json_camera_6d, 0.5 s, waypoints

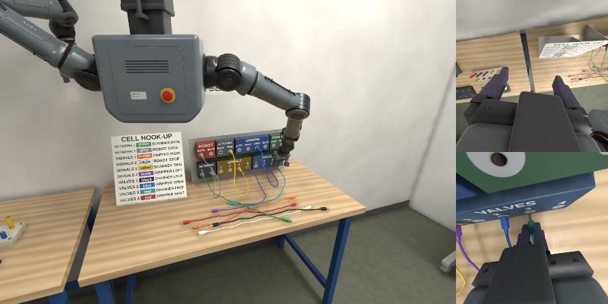R 300 79 1472, -17 60 78, 94 -13 31, 13. L -681 -329 1059, 2 88 47, 100 -2 -1, 94. Base. Camera 714, 0 -93 -38
{"right": {"position": [0.300, 0.079, 1.472], "rotation": [-0.284, -0.788, 0.546, 0.943, -0.128, 0.306], "gripper": 0.013}, "left": {"position": [-0.681, -0.329, 1.059], "rotation": [0.000, -0.469, 0.883, 1.000, -0.018, -0.009], "gripper": 0.094}, "base": [0.000, 0.000, 0.000]}

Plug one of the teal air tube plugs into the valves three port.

{"right": {"position": [0.297, 0.075, 1.483], "rotation": [-0.281, -0.787, 0.549, 0.944, -0.125, 0.305], "gripper": 0.000}, "left": {"position": [-0.681, -0.329, 1.059], "rotation": [0.000, -0.469, 0.883, 1.000, -0.018, -0.009], "gripper": 0.094}, "base": [0.000, 0.000, 0.000]}
